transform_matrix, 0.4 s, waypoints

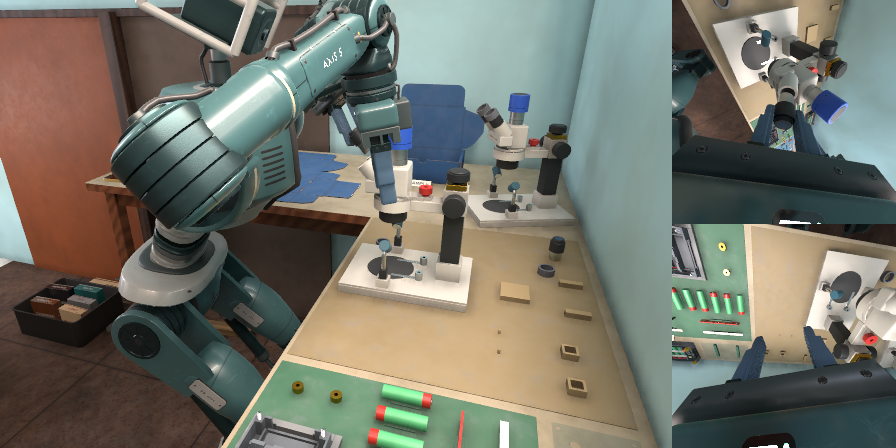R 330 -245 254, 17 2 -98, -13 99 0, 54. L 276 -8 270, 42 -49 -76, 66 -41 63, 27. Base. Camera 325 -852 472, -9 91 -41, 100 10 -1
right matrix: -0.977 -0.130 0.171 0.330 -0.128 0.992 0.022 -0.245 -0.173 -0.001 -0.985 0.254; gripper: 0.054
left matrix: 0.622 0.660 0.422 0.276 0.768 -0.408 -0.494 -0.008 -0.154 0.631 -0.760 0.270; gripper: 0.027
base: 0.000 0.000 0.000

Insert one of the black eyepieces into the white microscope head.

right matrix: -0.978 -0.122 0.167 0.330 -0.120 0.993 0.020 -0.245 -0.168 -0.001 -0.986 0.254
left matrix: 0.619 0.665 0.418 0.282 0.770 -0.409 -0.489 -0.010 -0.155 0.625 -0.765 0.266; gripper: 0.001
